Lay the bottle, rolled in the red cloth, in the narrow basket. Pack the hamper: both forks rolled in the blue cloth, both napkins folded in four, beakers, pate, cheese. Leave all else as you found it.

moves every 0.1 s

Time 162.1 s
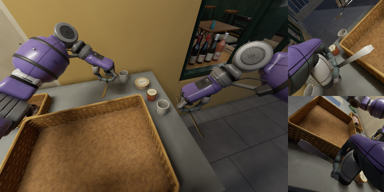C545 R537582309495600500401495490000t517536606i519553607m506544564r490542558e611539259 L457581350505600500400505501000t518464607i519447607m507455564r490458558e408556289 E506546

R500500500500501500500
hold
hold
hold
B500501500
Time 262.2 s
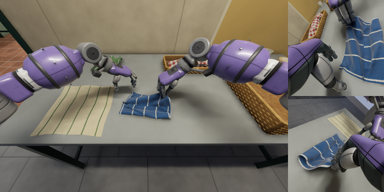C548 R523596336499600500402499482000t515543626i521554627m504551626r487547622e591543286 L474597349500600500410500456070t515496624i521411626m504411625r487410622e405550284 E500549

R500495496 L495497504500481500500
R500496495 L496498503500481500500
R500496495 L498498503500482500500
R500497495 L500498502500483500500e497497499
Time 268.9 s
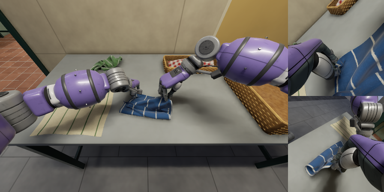C548 R523591327499600500402499482000t515543626i521554627m504551626r487547622e597541281 L485613347500600501471501404004t515459623i521441624m504439625r488444622e412559285 E500549

L500500500t500504501r500499500
L500499500t500501501i500501501m500503500r500504500
L500498500t500499501i500502501m500504500r500506500
L500498500i500503501m500504501
Lt500497500i500505500m500504500r500506500
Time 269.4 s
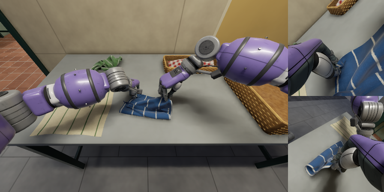C548 R523591327499600500402499482000t515543626i521554627m504551626r487547622e597541281 L485612347500600501471500404002t515460624i521443626m504442625r488449622e412558286 E500549

L500499500t499496501i500506500m500505500
Li500506499m500506499
Lt500494500i500507499m500505500
Li500508498m500505500
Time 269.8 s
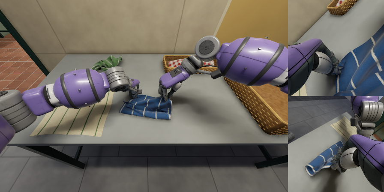C548 R523591327499600500402499482000t515543626i521554627m504551626r487547622e597541281 L485612347500600501471501404000t514459626i522446627m504449625r487453622e412558286 E500549

Lm500505500
Lt501488497i499507498m500501499
Lt502481494i498510496m500502498
Lt503475491i497513495m501504497
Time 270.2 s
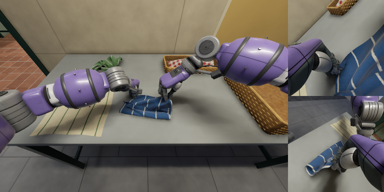C548 R523591327499600500402499482000t515543626i521554627m504551626r487547622e597541281 L485612347500600501471501404000t513458626i522447626m504450625r487453622e412558286 E500549

hold
hold
hold
L500498499i500515494
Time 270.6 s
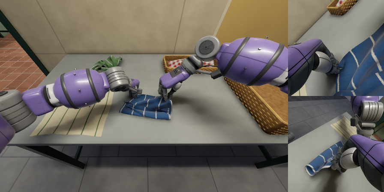C548 R523591327499600500402499482000t515543626i521554627m504551626r487547622e597541281 L485612347500600501471501404000t512456625i520446627m504450625r487453622e412558286 E500549

L499496499
L499495499
L499495499
L499495499
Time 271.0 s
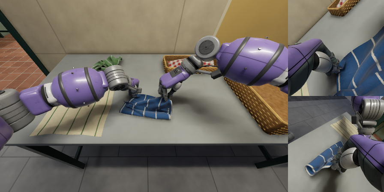C548 R523591327499600500402499482000t515543626i521554627m504551626r487547622e597541281 L485610346500600501471501404000t513456625i522446627m504450625r487453622e412557285 E500549

L498495498
L497494497
L497493496
L496492496
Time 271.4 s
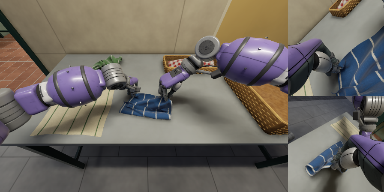C548 R523591327499600500402499482000t515543626i521554627m504551626r487547622e597541281 L484607345500600501471501404000t513456625i522446627m504450625r487453622e410556285 E500549

L495492495
L495491495
L495491495
L494492495
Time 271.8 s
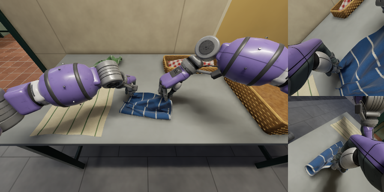C548 R523591327499600500402499482000t515543626i521554627m504551626r487547622e597541281 L482604343500600501471501404000t513456625i522446627m504450625r487453622e407555284 E500549

L495493495
L497495497
hold
hold
hold
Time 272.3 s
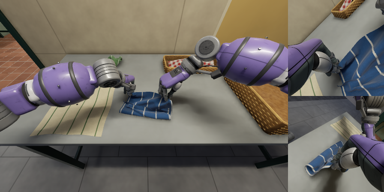C548 R523591327499600500402499482000t515543626i521554627m504551626r487547622e597541281 L480602342500600501471501404000t513456625i522446627m504450625r487453622e406554283 E500549

L498496497
R501500500 L496492493
R501500499 L495490492
L495490492
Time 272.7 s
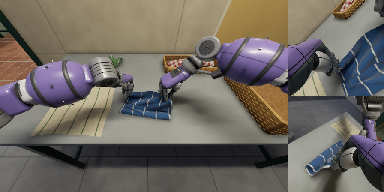C548 R523591327499600500402499482000t515543626i521554627m504551626r487547622e597541281 L479599339500600501471501404000t513456625i522446627m504450625r487453622e404553282 E500549

L494490492
R501500499 L495490491
L496491491e492492497
R501500498 L496492491
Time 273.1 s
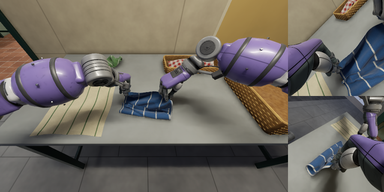C548 R523591326499600500402499482000t515543626i521554627m504551626r487547622e597541281 L477594335500600501471501404000t513456625i522446627m504450625r487453622e401550280 E500549

R500501497 L496493490
R500501496 L496494489
R500501495 L497495488
R500500494 L498497488
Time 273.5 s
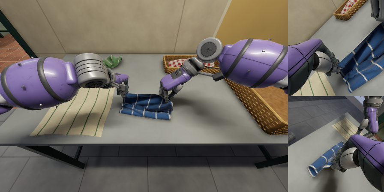C548 R523591324499600500402499482000t515543626i521554627m504551626r487547622e598541280 L475592330500600501471501404000t513456625i522446627m504450625r487453622e398549278 E500549

R501501493 L498498488
R501502493 L499498488499501500500
R500503492500502500500 L499500488499503500500
R500504491500505500500 L499502488500505500500
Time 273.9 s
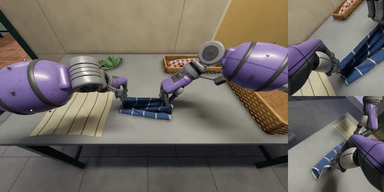C548 R524592321499600500401499485000t515543626i521554627m504551626r487547622e600541278 L475591325500600500468500405000t513456625i522446627m504450625r487453622e396548276 E500549

R501505490500507499500 L499504489500506500500
R501505489500507499500 L500505489500507500500
R500505488500507500500 L500506489500507500500
R500505489500506500500 L500505489500507500500
